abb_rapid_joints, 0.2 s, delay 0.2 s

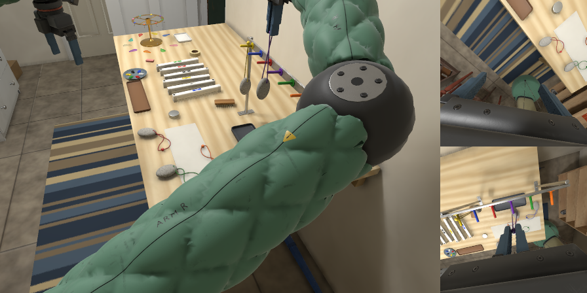R joints 113 25 -93 65 -74 104 -104, 923 -144 425, 0 0 -100, -57 -82 0, 10. L joints 115 67 -95 115 106 -102 49, 643 382 318, 0 0 -100, 0 -100 0, 110. Torso joints 558. Camera 246 -478 688, 60 44 -66, 59 -81 0
T_ROB_R: MoveAbsJ [112.7,24.9,-93.4,65.5,-73.8,104.0,-103.5], vmax, fine, tool0;
T_ROB_R: g_MoveTo 9.9;
T_ROB_L: MoveAbsJ [114.7,67.1,-94.7,114.5,106.4,-102.3,48.9], vmax, fine, tool0;
T_ROB_L: g_MoveTo 110.0;
Set_torso [558.5];

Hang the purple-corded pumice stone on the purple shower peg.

T_ROB_R: MoveAbsJ [112.2,23.9,-93.7,61.2,-74.9,104.2,-107.0], vmax, fine, tool0;
T_ROB_R: g_MoveTo 0.0;
